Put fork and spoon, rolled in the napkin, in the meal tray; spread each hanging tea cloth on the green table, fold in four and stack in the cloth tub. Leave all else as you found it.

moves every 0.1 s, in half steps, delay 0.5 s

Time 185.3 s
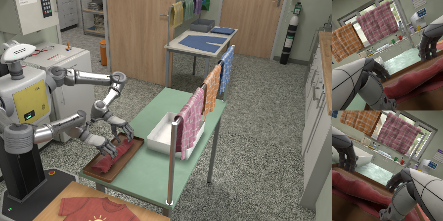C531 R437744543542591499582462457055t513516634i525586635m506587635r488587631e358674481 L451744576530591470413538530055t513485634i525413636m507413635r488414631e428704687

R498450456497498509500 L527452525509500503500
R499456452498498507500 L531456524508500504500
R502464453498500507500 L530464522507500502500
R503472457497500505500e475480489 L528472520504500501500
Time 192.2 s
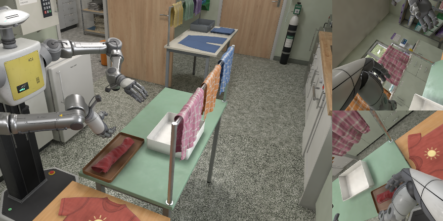C531 R443685530524535590537583458059t512513634i525588635m506589635r488589631e338648465 L475686588571565473470563572059t512487634i525411636m507412635r488411631e419656706

R503502497528514516500e501526504 L503506497503510484500e498522494
R503502497528514516500 L504506494503510484500
R504502494529514518500 L504506494501510485500
R504504494531516517500 L503506495501510485500
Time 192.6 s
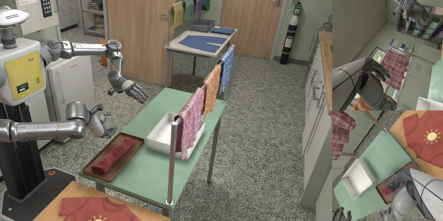C531 R444685529531519593524594474059t512513634i525588635m506589635r488589631e338654465 L477687587576557469482564575059t512487634i525411636m507412635r488411631e418660707

R504502494530516515500 L503504495503510484500
R504502492528514516500 L503504495503510484500e499520492
R504500492528514516500 L502506493503510484500
R504502492528514516500 L504506492503510484500
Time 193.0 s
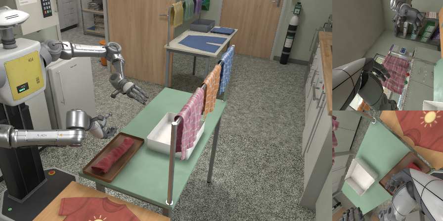C531 R446685529539504592510599492059t512513634i525588635m506589635r488589631e337659466 L478689586580549465495564577059t512487634i525411636m507412635r488411631e417664707

R504502492528514516500 L504504492502510487500
R506502492529514518500 L502506493502508487500
R506500492531514517500 L501506491504508486500
R504502492531514517500 L501506491503510484500
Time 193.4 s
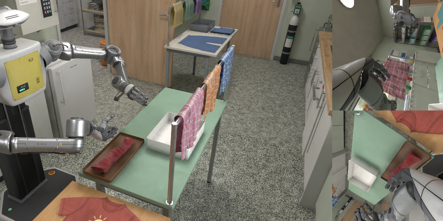C531 R448685527549490586498599512059t512513634i525588635m506589635r488589631e336665467 L479690584582541460507562578059t512487634i525411636m507412635r488411631e417669706

R503504491528514516500 L503504491503510484500
R505504488528514516500 L501504491504510486500e512488486
R505502488528514516500 L501504491504508486500e513486483
R503504491529512518500 L501504491504508486500e515480482
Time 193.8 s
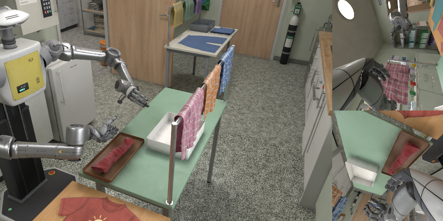C531 R450685525560480578488594533059t512513634i525588635m506589635r488589631e335671467 L481691582583533456518559578059t512487634i525411636m507412635r488411631e416672705

R503504491529512518500 L501504489504510486500e518478477
R505504488531512517500 L503506489504510486500
R505504488530514515500 L503506489504510486500
R503504489530512515500 L501506491504510486500
